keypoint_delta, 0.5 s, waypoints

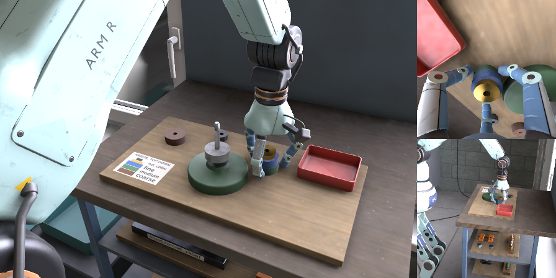R 107 465 605, 0 100 0, -100 0 -3, 52, tips 0 -35 146, 29 16 146, -29 17 146. Base. Camera 494, -2 55 83, 100 3 0

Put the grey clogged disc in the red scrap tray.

R500479500512500500488500500t500495500i507504500m494503500 B500500500
